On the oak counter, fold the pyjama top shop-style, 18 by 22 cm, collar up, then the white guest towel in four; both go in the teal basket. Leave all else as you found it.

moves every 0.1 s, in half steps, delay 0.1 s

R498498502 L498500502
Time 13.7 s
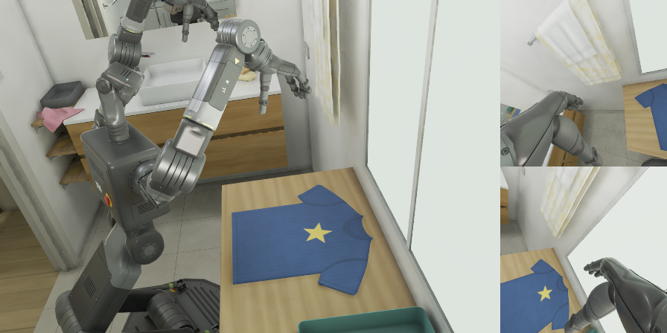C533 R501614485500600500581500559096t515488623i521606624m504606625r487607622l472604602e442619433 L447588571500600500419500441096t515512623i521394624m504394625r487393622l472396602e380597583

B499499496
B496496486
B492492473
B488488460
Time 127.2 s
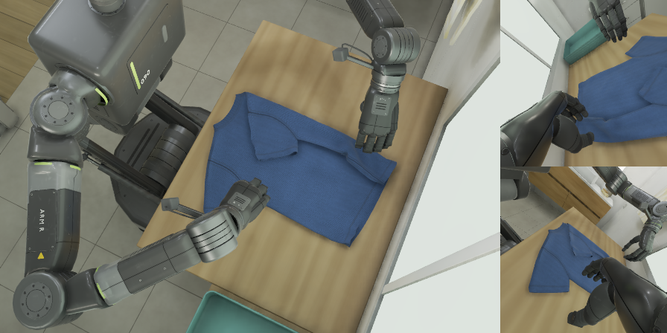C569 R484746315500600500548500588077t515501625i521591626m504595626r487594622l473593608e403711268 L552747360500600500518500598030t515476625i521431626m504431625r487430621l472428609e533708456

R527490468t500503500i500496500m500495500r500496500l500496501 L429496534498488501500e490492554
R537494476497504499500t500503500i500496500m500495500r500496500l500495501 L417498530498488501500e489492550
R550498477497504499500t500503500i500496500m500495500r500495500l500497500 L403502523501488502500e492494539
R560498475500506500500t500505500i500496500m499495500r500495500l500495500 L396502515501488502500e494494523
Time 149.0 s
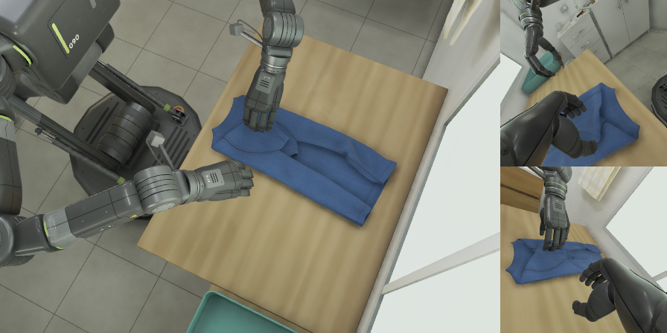C569 R475745332510598515595486529038t515520625i521574625m504574626r487574622l472576609e377712294 L493758380500600500540500592062t515491625i521415626m504415626r488414622l472412609e491712477

R435504492511526483500t500498500i500501500m500502500r500502500l500502500 L487522484t500511500i500489500m500489500r500489500l501493498e500504486
R437504495511524483500i500501500 L489520486t500512500i500489500m500489500r500489500l500491496
R438508497509524485500t501498500i500502500r500501500l500502500 L490522488l499493497
R447506499507520486500 L491520489
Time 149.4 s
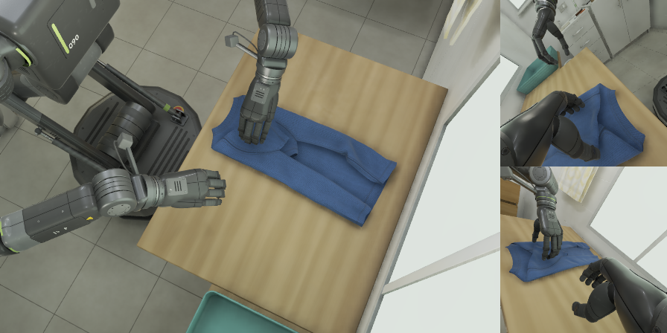C569 R463746330525595520596473509042t514518624i521575625m504576626r487576622l472578609e356712292 L491763377500600500540500592085t515504625i521403626m504403626r487403622l473404606e491713474

R454504503507516488500 L493516493
R472502504505508492500 L496508498l500499500
hold
R501498502500500500500
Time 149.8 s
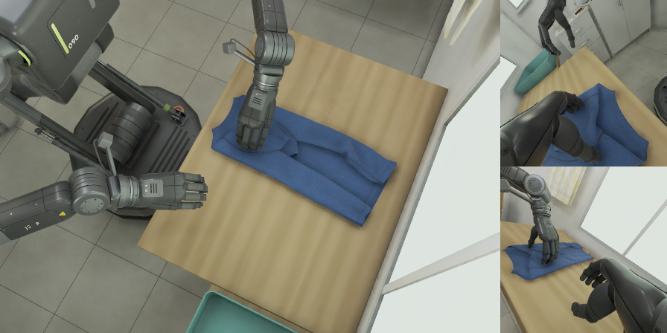C569 R455747330534592520594465499044t515517624i521576625m504576626r487576622l472579609e342710293 L490766375500600500540500592088t515505625i521402626m504402626r487402622l472401605e490715472

R501498502
hold
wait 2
R501498504 L501498504
hold
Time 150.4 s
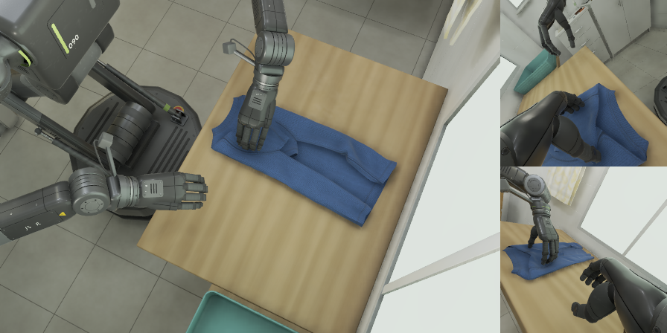C569 R455747330534592520594466499044t515517624i521576625m504576626r487576622l472579609e342710293 L490766375500600500540500592088t515505625i521402626m504402626r487402622l472401605e490715472

hold
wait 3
L499500503
hold
L499502503
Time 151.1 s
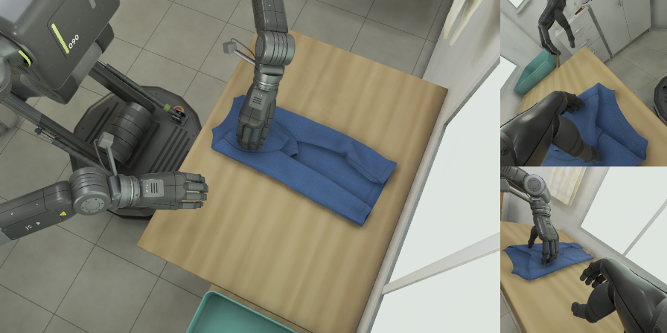C569 R455747330534592520594466499044t515517624i521576625m504576626r487576622l472579609e343710293 L490766375500600500540500592088t515505625i521402626m504402626r487402622l472401605e490716473

hold
L499502503
hold
L498502501
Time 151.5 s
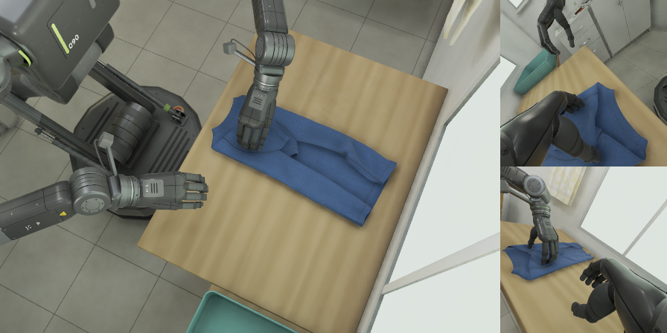C569 R455747330534592520594466499044t515517624i521576625m504576626r487576622l472579609e343710293 L490767375500600500540500592088t515505625i521402626m504402626r487402622l472401605e490716473

L493502504
L488502508
L485500510
L483500511
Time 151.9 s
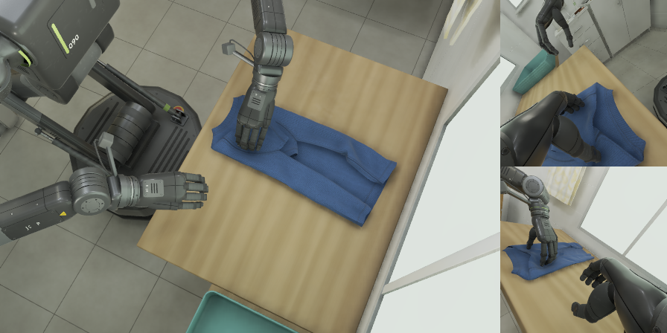C569 R455747330534592520594466499044t515517624i521576625m504576626r487576622l472579609e343710293 L489768376500600500540500592088t515505625i521402626m504402626r487402622l472401605e490716473

L482502512500498500500
L479502511m500499500
L477502512500498500500
L475502514
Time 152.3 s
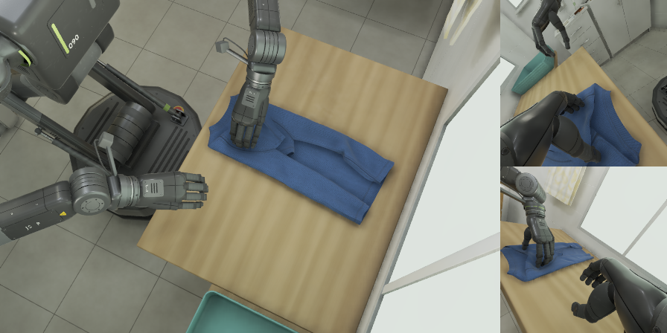C569 R455747330534592520594466499044t515517624i521576625m504576626r487576622l472579609e343710293 L485768378500600500539500592088t514505625i521402626m504402626r487402622l472401605e490717476

L475500516t501499500m501500500
L475500516500498500500
L477502515
L475502514i499500500
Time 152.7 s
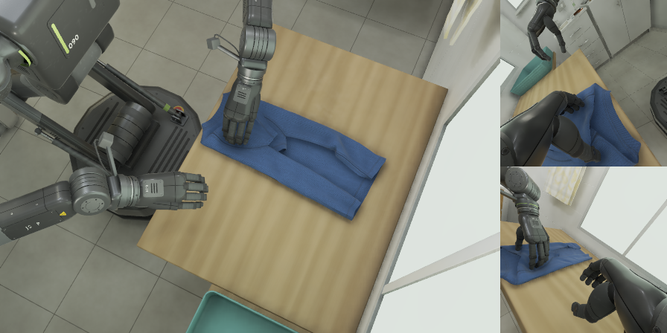C569 R455747330534592520594466499044t515517624i521576625m504576626r487576622l472579609e343710293 L480768380500600500538500592088t514504625i521402626m504401625r487402622l472401605e490717479

L475500514501498502500
L477500512
L480502513
L482502512t502500499m501500499
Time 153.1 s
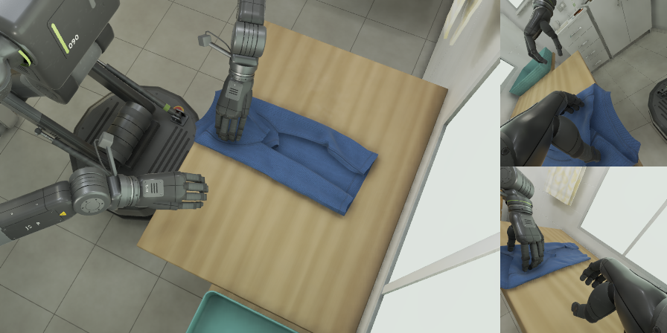C569 R455747330534592520594466499044t515517624i521576625m504576626r487576622l472579609e343710293 L476768382500600500537500593088t514504624i520402625m504401625r487402622l472401605e490717481

L483500511500500500500
L485500510i501500500
L490500507
Lm500500501
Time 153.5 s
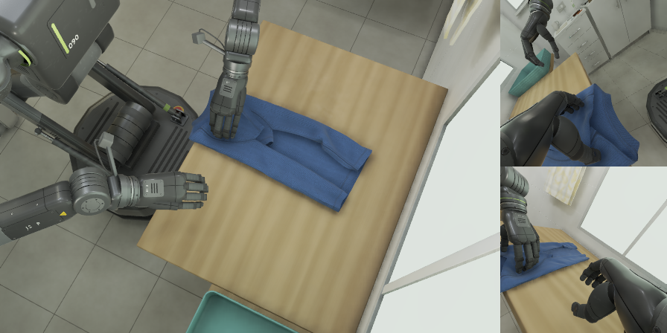C569 R455747330534592521594466499044t515517624i521576625m504576626r487576622l472579609e343710293 L472769384500600500537500593088t515504624i520402625m505401624r487402622l472401605e489717483

Lt501500501m500501501
hold
Lt500500501
hold
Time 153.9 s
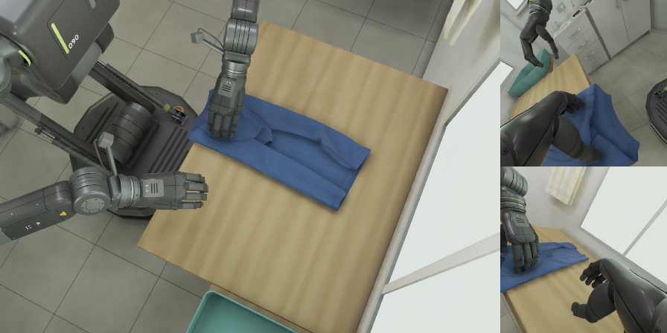C569 R455747330534592520594466499044t515517624i521576625m504576626r487576622l472579609e343710293 L472768384500600500537500593088t516505624i521401625m504402625r488402622l472401605e489717483

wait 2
Lm500500501
L498500504t500501500
L494500506
L490500507502498499500
L487502509i500501500r500501500l500501501
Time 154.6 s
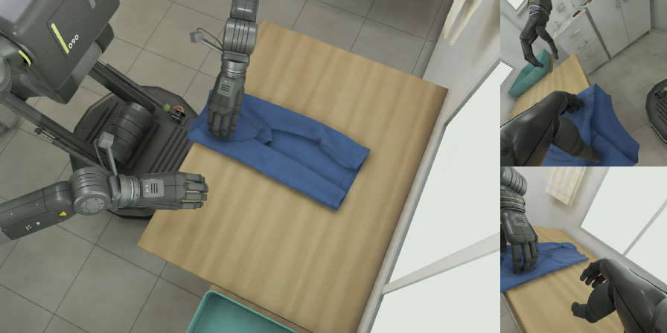C569 R455747330534592520594466499044t515517624i521576625m504576626r487576622l472579609e343710293 L471768385500600500536500593089t515505625i521401625m504401626r487402622l472401605e489717484

L487500509t500495501i500503501m500501500r500505500l500504502
L488500508t500490502i500505501m500502500
L490502507
hold
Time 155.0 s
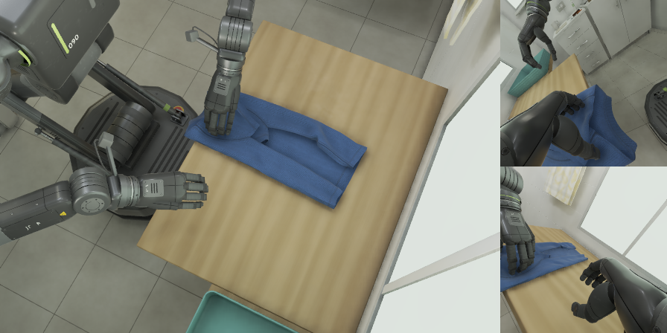C569 R455747330534592520594466499044t515517624i521576625m504576626r487576622l472579609e343710293 L469768386500600500536500593081t514500626i521405626m504402626r488406622l472405607e489717484

Lt501497500
Lt501499500i500501500
hold
Lt501500500r500501500l500501500
Rt500498500i500502500m500503500r500503500l500502500 L499500503t501501500i500499500
R497500507500502500500 L501490504t501503500i500498500m500499500r500499500l500498499
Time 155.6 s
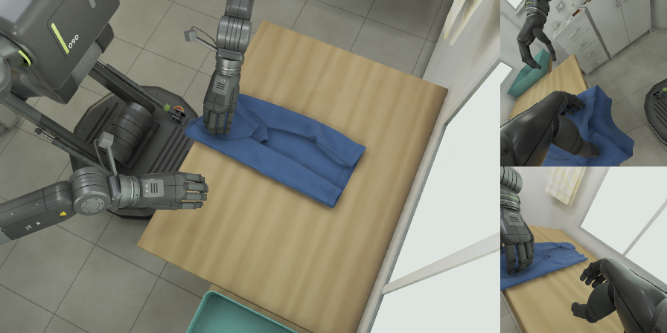C569 R455747330534592520594466499044t515517624i521576625m504576626r487576622l472579609e343710293 L469768386500600500536500593079t514498626i521405626m504403626r488406622l472406607e489717484

R494504513501504497500 L503480505498500501500t501507499i500496500m500497500r500494500l500496499
R494508516 L505472504497498502500t501508499i500495500m500496500r500492500l501495498
R494508516501504497500 L506468506l500495498
R494508516501504497500 L505470508497496502500
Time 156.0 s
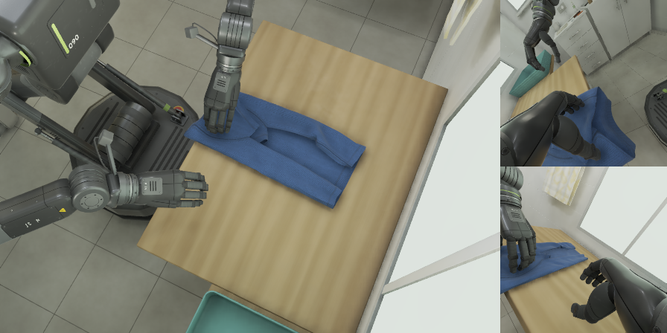C569 R455748332535591520594465497048t515516624i521578625m504579626r487579622l472581609e342710293 L470765386499600499535501594089t515504625i521401626m504400626r488401622l472402606e489716485

R493510519502504496500 L507474510496496501500i500499500l500498499
R494510520502504496500 L507480515496494501500t500496501i500501500m500501500
R493510519502504496500 L508486519497492502500t500499500i500499500r500501500l500501500
R493512519501504497500 L510490522498488504500t500499500i500501500m500503500r500502500
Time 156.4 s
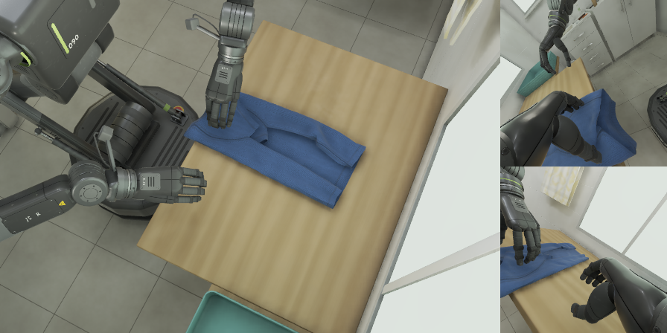C569 R454751335538590520593463494048t515516624i521578625m504579626r487579622l472581609e342712294 L471760388499600497532503595092t515506625i521400626m504399626r488399622l472400604e489714489

R494510520499506496500 L511492528497484507500t500498499i500499499m500504500r500504500l500502501
R493510522501506494500 L514492536497478507500i500499499
R494512523501504494500 L517492541497474507500t500497500i500500499m500504500r500504500l500504502
R494512523501504494500 L518492546495470508500t500498501i500497499m500501500l500502501
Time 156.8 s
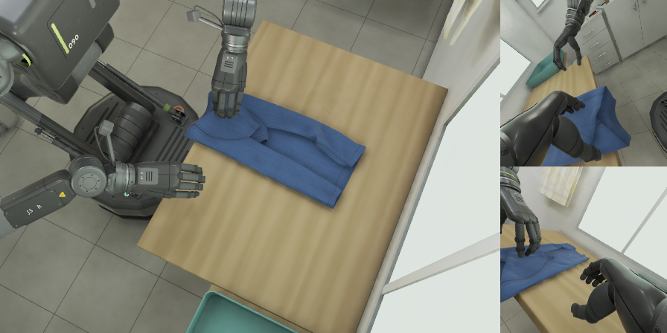C569 R453753338541589520591460490048t515516624i521578625m504579626r487579622l472581609e341715294 L473759393495600495521506598084t515503624i521405627m504403626r488402622l472402605e487714497

R494510523503504493500 L516496547497468509500t500488501i500498499m500503499r500502500l500502501e476492559
R493512522503506493500 L518496546495466510500t500497500i500494498m500504500r500503500e473490558
R491514523501506494500 L517496544494466509500i500499498m500505500r500504500l500502501e470492557
R491514523501506494500 L511498538491466508500t499501499i500501498m500505500r500504500l500504501e469498551
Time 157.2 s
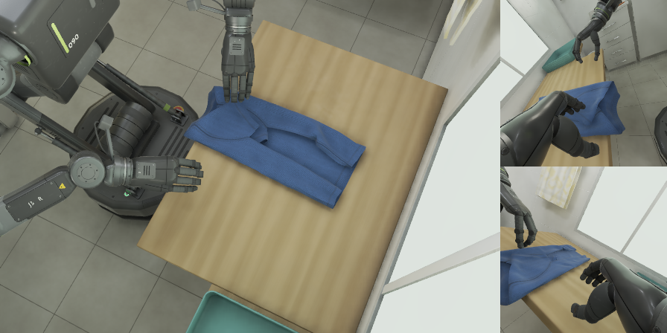C569 R452756343546587520589456486048t515516624i521578625m504579626r487579622l472581609e341718295 L477758402491599490497510599073t516495625i521407628m504407625r488406622l472404607e482712509

R493514522502506492500 L507500533490468507500t500498499m500505500r500504500l500504502e469498548
R493514522502506492500 L505504530487468506500i500506499r500504500l500503501
R491514523501506490500e498526508 L502506529483468504500t500496500i500504499m500505500r500504500l500506501
R491514523500508488500 L499510527479468501500t500495500r500504500l500505501
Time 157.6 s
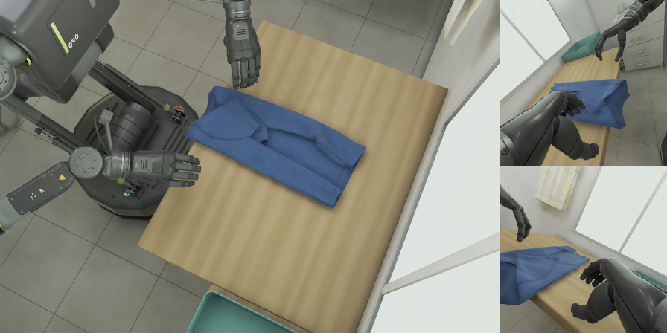C569 R450759347551584518586452482048t515516624i521578625m504579626r487579622l472581609e341724297 L479758409489597480473516595069t515495624i521410626m504413625r488411622l472409608e476712520

R489516524500508488500 L494514528477468498500t500495500i500504500m500505500r500505500l500505500
R490516521500508488500 L491518527476470496500t500495500i500506500r500505500
R490514518500508488500 L489520524475470495500t500494500r500505500l500504500
R490516518500506488500 L489520519476472492500t501483498i500509499m500505499
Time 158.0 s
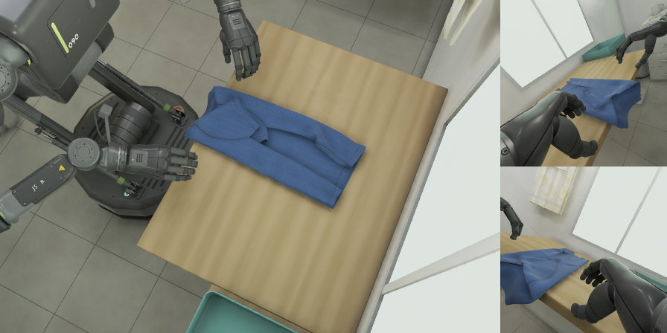C569 R449762352559579515580445478048t515516624i521578625m504579626r487579622l472581609e340731300 L479761414496593463453531583058t515490624i521416625m504418625r488417622l472416609e466714530

R490516518498506489500 L487518516476474489500t500497500i500504500m500503500r500503500l500503500
R493514514498508489500 L489518512478474488500t500496500i500504500m500503500
R493514514498508489500 L488516508479476490500t499506501i501499501m500500501
R494514513498506489500 L489514505481478489500
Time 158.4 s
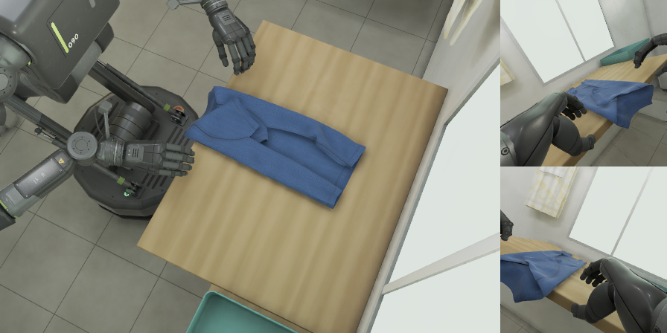C569 R447765355566574511574438474048t515516624i521578625m504579626r487579622l472581609e338739304 L477765418511585449441547566044t516481624i520422625m504422625r488421622l472419609e458719536

R494514513499506491500 L491514504482480488500i500499500
R495512510497506492500 L489514502484480487500t500501500
R495512508497506492500 L491514501487482487500
R495510508497504492500 L490514499490482488500
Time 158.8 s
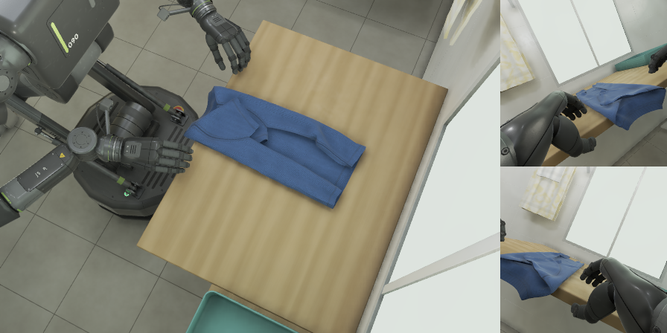C569 R446768358571570507568433472048t515516624i521578625m504579626r487579622l472581609e336745309 L475767418526577441437559549048t515485624i521422625m504422626r488421622l472419609e453728536

R497510509497504492500 L492514498490484488500
R498510508497504492500 L491514497490486488500
R497510507498504494500 L491514497492488488500
R496508505498504494500 L491512497493488490500
